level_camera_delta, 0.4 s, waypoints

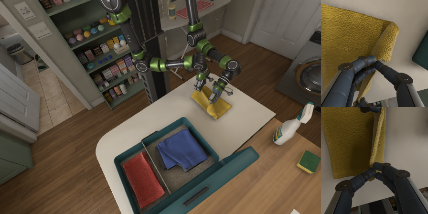R 163 811 716, -16 97 -20, -77 -25 -59, 0, tips 0 -6 144, 12 5 147, -12 6 147. L 226 816 605, -28 95 -16, -70 -32 -65, 0, tips 0 6 145, 12 -5 146, -12 -5 147. Base. Camera 895, -11 81 58, 99 13 0

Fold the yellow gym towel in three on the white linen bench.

R526519526497500506501t500531479i500473484m500472483 L523511518493486506501t500468478i500525486m500528483
